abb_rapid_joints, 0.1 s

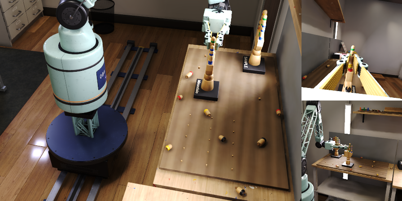R joints -15 45 117 -75 95 -17, 683 -159 233, -1 -100 1, -100 1 0, 17. Torso joints 12. Base. Camera 690 -1370 917, -16 75 -64, 98 21 0
MoveAbsJ [-15.3,45.4,116.9,-75.1,95.3,-16.9], vmax, fine, tool0;
g_MoveTo 17.2;
Set_torso [12.1];
Set_base [0.0,0.0,0.0];

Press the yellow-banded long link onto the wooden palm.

MoveAbsJ [-15.3,45.8,116.9,-75.0,94.9,-16.6], vmax, fine, tool0;
g_MoveTo 0.0;
Set_base [0.0,0.1,0.0];
